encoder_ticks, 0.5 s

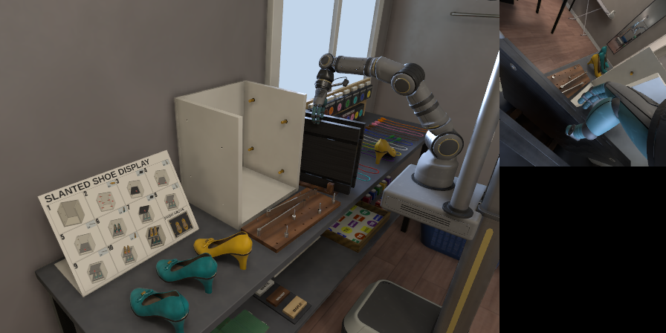R joints -31 32 -40 69 48 93 -104, 496 121 310, 2 -14 -99, -14 98 -14, 43, tips 13 11 104, 20 68 105, 6 67 105. Torso joints 574. Base. Camera -159 1335 773, 57 -69 -45, -76 -65 2
1695,2412,1595,2835,2595,3104,862,43,13,11,104,20,68,105,6,67,105,574,0,0,2048

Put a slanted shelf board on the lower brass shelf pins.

1674,2433,1592,2932,2613,3019,795,44,13,11,104,20,68,105,6,67,105,573,0,0,2048
